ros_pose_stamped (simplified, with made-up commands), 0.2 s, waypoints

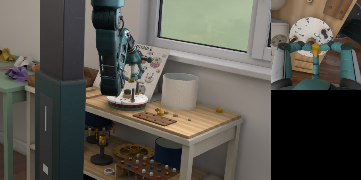R 370 218 929, 1 1 -100, -100 -3 -1, 26, tips 0 -21 135, 19 11 136, -18 10 135. Base. Camera -869 -1530 1449, 57 78 -25, 82 -57 6
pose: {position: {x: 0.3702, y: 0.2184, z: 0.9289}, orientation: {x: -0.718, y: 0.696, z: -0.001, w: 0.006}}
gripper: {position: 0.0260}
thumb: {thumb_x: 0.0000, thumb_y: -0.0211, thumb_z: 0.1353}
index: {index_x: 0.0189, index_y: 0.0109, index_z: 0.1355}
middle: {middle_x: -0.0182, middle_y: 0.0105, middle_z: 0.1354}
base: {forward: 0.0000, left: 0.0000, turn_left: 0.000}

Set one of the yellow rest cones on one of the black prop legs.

pose: {position: {x: 0.3597, y: 0.1848, z: 0.9198}, orientation: {x: -0.759, y: 0.651, z: -0.002, w: 0.001}}
gripper: {position: 0.0118}
thumb: {thumb_x: 0.0000, thumb_y: -0.0082, thumb_z: 0.1273}
index: {index_x: -0.0001, index_y: -0.0001, index_z: 0.1206}
middle: {middle_x: 0.0008, middle_y: -0.0005, middle_z: 0.1204}
base: {forward: 0.0001, left: 0.0000, turn_left: 0.001}
